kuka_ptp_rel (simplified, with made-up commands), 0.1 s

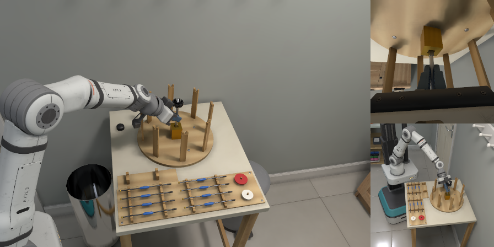R joints -27 23 102 -55 20 70, 675 248 103, 71 6 -70, -8 100 0, 8. Torso joints 286. Camera 235 -482 880, 40 61 -69, 87 -50 6

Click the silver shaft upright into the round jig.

PTP_REL {A1 0.06, A2 0.21, A3 0.01, A4 -0.43, A5 -0.16, A6 0.43}
GRIP(0.0)
